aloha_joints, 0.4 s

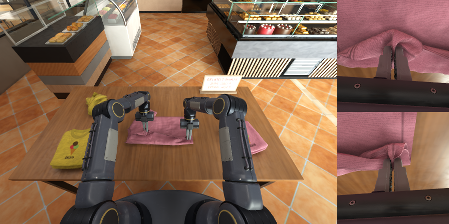R joints -3 73 1 61 -17 78 17, 501 -128 835, -48 0 -87, 1 -100 0, 4. L joints 1 78 6 45 -23 86 15, 557 148 841, -44 0 -90, 0 -100 0, 5. Torso joints 582. Base. Head 0 49. Camera 54 0 1593, 66 0 -75, 0 -100 0
[0.009, 1.368, 0.107, 0.786, -0.397, 1.493, 0.256, 0.04, -0.053, 1.278, 0.019, 1.065, -0.299, 1.356, 0.295, 0.03, 0.582, 0.000, 0.000, 0.000, 0.000, 0.850]

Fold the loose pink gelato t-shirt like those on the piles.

[0.001, 1.272, 0.117, 0.905, -0.387, 1.501, 0.284, 0.06, -0.055, 1.285, 0.023, 1.027, -0.285, 1.436, 0.292, 0.02, 0.582, 0.000, 0.000, 0.000, 0.002, 0.850]
